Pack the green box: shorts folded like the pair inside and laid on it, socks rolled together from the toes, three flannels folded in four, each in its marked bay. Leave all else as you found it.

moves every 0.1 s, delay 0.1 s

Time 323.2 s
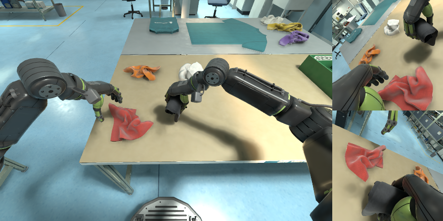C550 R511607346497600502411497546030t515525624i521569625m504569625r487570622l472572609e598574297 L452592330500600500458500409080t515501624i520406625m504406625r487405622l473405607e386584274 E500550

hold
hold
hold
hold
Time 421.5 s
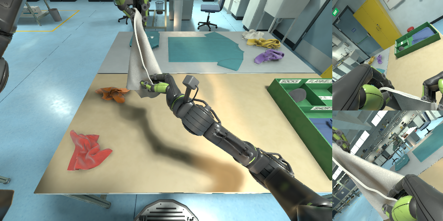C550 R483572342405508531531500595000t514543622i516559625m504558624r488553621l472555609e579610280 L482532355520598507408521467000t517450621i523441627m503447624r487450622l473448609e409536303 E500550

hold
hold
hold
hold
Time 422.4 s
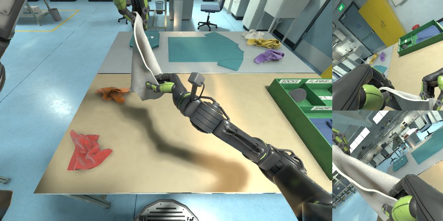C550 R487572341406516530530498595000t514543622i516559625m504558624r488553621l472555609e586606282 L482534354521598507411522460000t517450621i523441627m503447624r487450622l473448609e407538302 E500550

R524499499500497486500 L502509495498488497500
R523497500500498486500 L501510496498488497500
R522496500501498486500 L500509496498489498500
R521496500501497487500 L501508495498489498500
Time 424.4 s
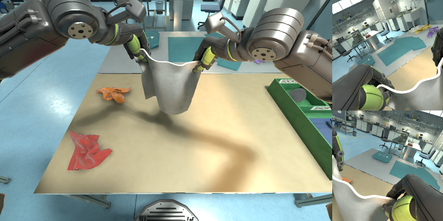C550 R524561346464591518495479598000t514543622i516559625m504557624r488553621l472555609e609557291 L485557348528595516482521404000t517451621i523441627m503447624r487450622l473448609e397544296 E500550

R502491501500498492500e495486505 L501504497500493499500
L500501498
hold
R500499499
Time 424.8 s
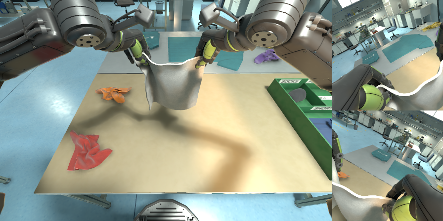C550 R525559347472595517492480598000t515543622i516559625m504557624r488553621l472555609e607551294 L485559347527594518491521403000t517451621i523441627m503447624r487450622l473448609e398543297 E500550

hold
hold
hold
hold
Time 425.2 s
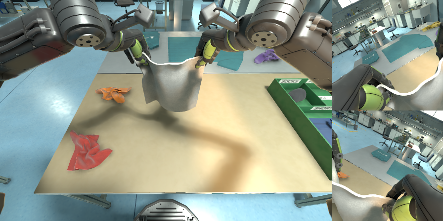C550 R525559347472595517492480598000t515543622i516559625m504557624r488553621l472555609e607551294 L485559347527595518491521403000t517451621i523441627m503447624r487450622l473448609e398543297 E500550

hold
hold
hold
hold
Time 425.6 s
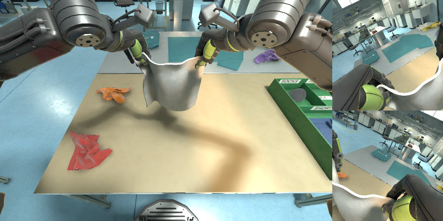C550 R525559347472594517492480598000t515543622i516559625m504557624r488553621l472555609e607552294 L485558347527595518491521403000t517451621i523441627m503447624r487450622l473448609e398543297 E500550

hold
hold
hold
hold
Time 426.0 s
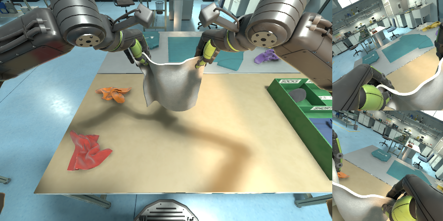C550 R525559347472594517492480598000t515543622i516559625m504557624r488553621l472555609e607552294 L485558347527595518491521403000t517451621i523441627m503447624r487450622l473448609e398543297 E500550

hold
hold
hold
hold
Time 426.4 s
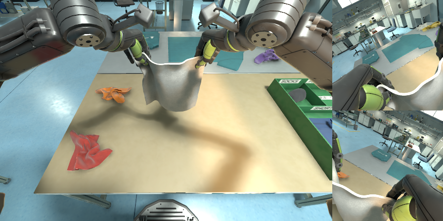C550 R525559347472594517492480598000t515543622i516559625m504557624r488553621l472555609e607552294 L485559347527595518491521403000t517451621i523441627m503447624r487450622l473448609e398543297 E500550

hold
hold
hold
hold
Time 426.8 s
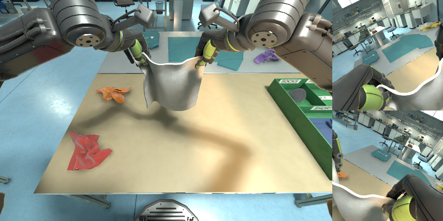C550 R525559347472594517492480598000t515543622i516559625m504557624r488553621l472555609e607552294 L485559347527595518491521403000t517451621i523441627m503447624r487450622l473448609e398543297 E500550

hold
hold
hold
hold
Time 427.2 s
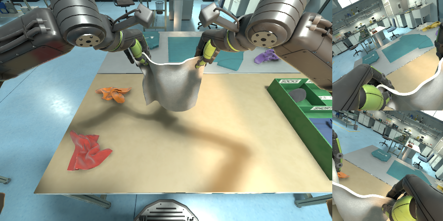C550 R525559347472594517492480598000t515543622i516559625m504557624r488553621l472555609e607552294 L485559347527595518491521403000t517451621i523441627m503447624r487450622l473448609e398543297 E500550

hold
hold
hold
hold
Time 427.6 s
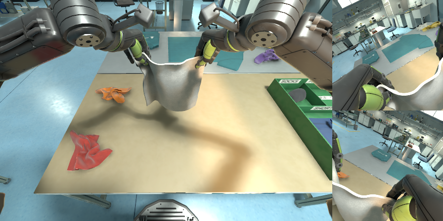C550 R525559347472594517492480598000t515543622i516559625m504557624r488553621l472555609e607552294 L485559347527595518491521403000t517451621i523441627m503447624r487450622l473448609e398543297 E500550

hold
hold
hold
hold
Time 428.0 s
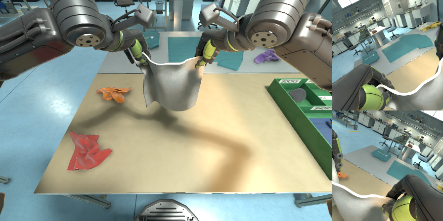C550 R525559347472594517492480598000t515543622i516559625m504557624r488553621l472555609e607552294 L485559347527595518491521403000t517451621i523441627m503447624r487450622l473448609e398543297 E500550

hold
hold
hold
hold
